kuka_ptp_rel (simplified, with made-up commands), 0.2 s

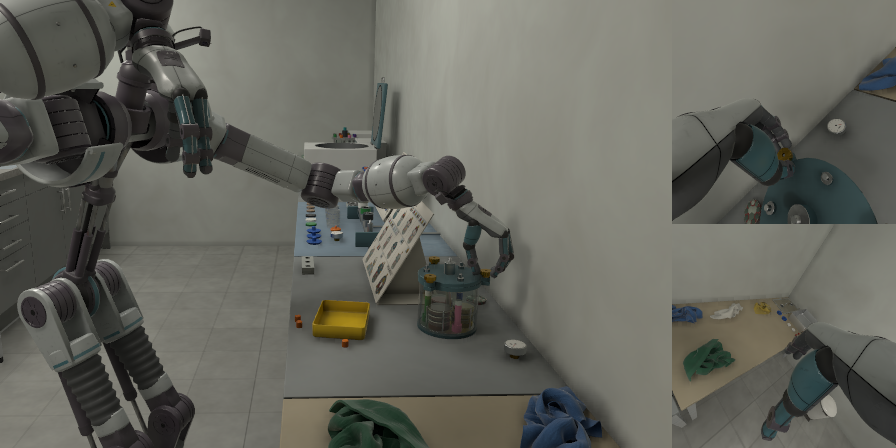R joints 126 81 -72 139 80 -115 90, 460 -386 1299, -1 0 -100, 75 -67 -1, 119, tips 21 -14 152, 30 130 154, 6 130 155. L joints 75 37 -48 83 39 -73 37, 890 262 967, 0 -1 -100, -100 -7 0, 22, tips 22 -37 153, 33 -79 154, 9 -80 154. Torso joints 504. Base. Camera 953 -1176 1417, -29 93 -24, 95 30 1

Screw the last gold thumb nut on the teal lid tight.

R: PTP_REL {A1 0.01, A2 -0.08, A3 0.00, A4 0.00, A5 0.01, A6 -0.05, A7 0.06}
L: PTP_REL {A1 0.40, A2 -4.58, A3 0.31, A4 -1.37, A5 -11.37, A6 -12.82, A7 20.30}
L: GRIP(22.9)
L: SET_thumb({thumb_x 0.0, thumb_y 2.3, thumb_z -0.1})
L: SET_index({index_x 0.4, index_y -2.2, index_z 0.2})
L: SET_middle({middle_x 0.1, middle_y -1.1, middle_z 0.3})
